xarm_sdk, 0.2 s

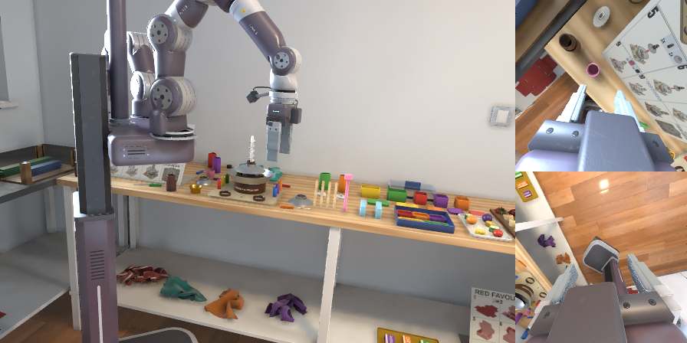R 275 -408 1137, 0 1 -100, -71 -70 0, 94. L -71 611 970, -3 20 -98, 100 -2 -3, 54. Base. Camera -193 -1256 1337, 42 87 -25, 90 -42 6
right.set_servo_cartesian([275.4, -407.6, 1136.7, -179.8, 0.2, -45.6])
right.set_gripper_position(850)
left.set_servo_cartesian([-70.8, 611.4, 970.3, -178.0, -11.3, 88.6])
left.set_gripper_position(488)
base.move(0.0, 0.0, 0.0)

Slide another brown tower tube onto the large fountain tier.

right.set_servo_cartesian([275.3, -407.4, 1136.8, -179.8, 0.1, -45.6])
left.set_servo_cartesian([-112.8, 646.2, 952.3, -178.2, -12.8, 96.1])
base.move(-0.1, 0.1, 0.0)
